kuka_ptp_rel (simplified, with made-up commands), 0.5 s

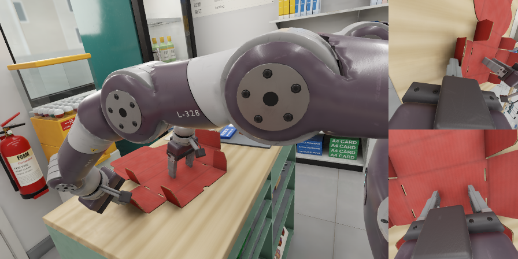R joints -19 84 2 36 -9 42 26, 668 -2 19, 31 -1 -95, -2 -100 0, 70. L joints 16 78 5 45 48 51 -44, 664 227 44, 33 -51 -80, -3 -85 53, 0. Torso joints 784. Base. Camera 117 446 432, 67 -65 -37, -73 -67 -14

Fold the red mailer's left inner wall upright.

R: PTP_REL {A1 0.02, A2 -0.13, A3 0.09, A4 0.14, A5 0.01, A6 -0.12, A7 -0.01}
R: GRIP(69.8)
L: PTP_REL {A1 -4.54, A2 -5.62, A3 -0.19, A4 4.35, A5 -6.97, A6 -1.63, A7 8.08}
